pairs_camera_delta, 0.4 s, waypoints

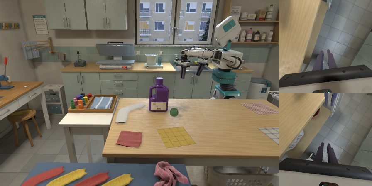R 643 -204 1860, -33 92 19, -42 -32 85, 16. L 448 -161 1769, 0 94 35, -48 -31 82, 16. Base. Camera 681, 0 -93 -37

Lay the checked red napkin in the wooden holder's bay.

R: position x=-1 y=+0 z=+1 rotation rx=+0.0 ry=-0.5 rz=-0.2 | L: position x=-1 y=+0 z=+1 rotation rx=+0.2 ry=+0.0 rz=+0.0 | base forward=-61 left=+0 turn_left=+0.0
